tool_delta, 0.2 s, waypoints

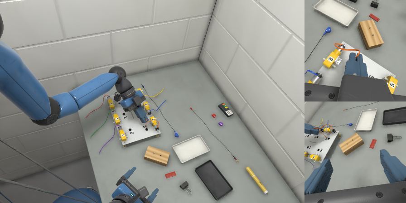R 33 821 283, 44 55 71, 76 20 -62, 94. L 34 875 573, 55 67 -51, -68 0 -73, 1. Base. Camera 983, 6 79 61, 100 -8 0

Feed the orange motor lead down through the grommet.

L500497502501504499499 B500500500
